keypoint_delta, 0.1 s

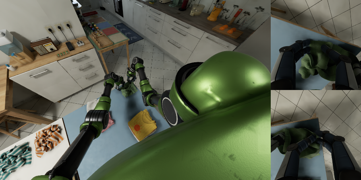R -38 760 584, 0 100 0, 86 0 51, 0, tips 0 -6 143, 12 7 145, -12 6 145. L -149 782 516, 1 100 0, 65 -1 76, 28, tips 0 22 145, 12 -23 146, -12 -22 147. Base. Camera 1620, 0 85 53, 100 0 0

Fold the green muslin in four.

R500500500496500498504500503t500505498i500495498m500495498 L501503501496500496502500502t500500501i500501500m500501500 B500500500
